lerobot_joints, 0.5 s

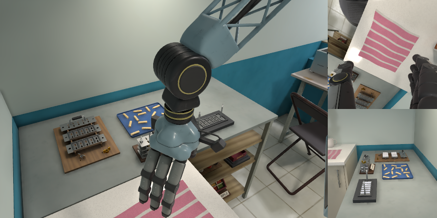R joints -11 24 35 111 -18 50 -35, 515 377 1147, 0 0 -100, 0 100 0, 152, tips 0 -92 176, 30 90 178, 0 90 178, -30 90 178. Torso joints 608. Base. Camera 346 709 1590, 44 -71 -56, -85 -53 1
{"j1.pos": -11.2, "j2.pos": 24.4, "j3.pos": 35.0, "j4.pos": 110.9, "j5.pos": -18.0, "j6.pos": 50.2, "j7.pos": -34.5, "grip.pos": 100, "thumb_x.pos": 0.0, "thumb_y.pos": -92.3, "thumb_z.pos": 176.1, "index_x.pos": 30.3, "index_y.pos": 90.1, "index_z.pos": 178.2, "middle_x.pos": 0.0, "middle_y.pos": 90.1, "middle_z.pos": 178.2, "ring_x.pos": -30.3, "ring_y.pos": 90.1, "ring_z.pos": 178.2, "t1.pos": 607.9, "forward.pos": 0.0, "left.pos": 0.0, "turn_left.pos": 0.0}

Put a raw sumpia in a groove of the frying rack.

{"j1.pos": -11.1, "j2.pos": 24.7, "j3.pos": 35.0, "j4.pos": 110.6, "j5.pos": -18.0, "j6.pos": 50.2, "j7.pos": -34.7, "grip.pos": 100, "thumb_x.pos": 0.0, "thumb_y.pos": -92.3, "thumb_z.pos": 176.1, "index_x.pos": 30.3, "index_y.pos": 90.1, "index_z.pos": 178.2, "middle_x.pos": 0.0, "middle_y.pos": 90.1, "middle_z.pos": 178.2, "ring_x.pos": -30.3, "ring_y.pos": 90.1, "ring_z.pos": 178.2, "t1.pos": 607.9, "forward.pos": 23.6, "left.pos": -0.5, "turn_left.pos": -2.6}
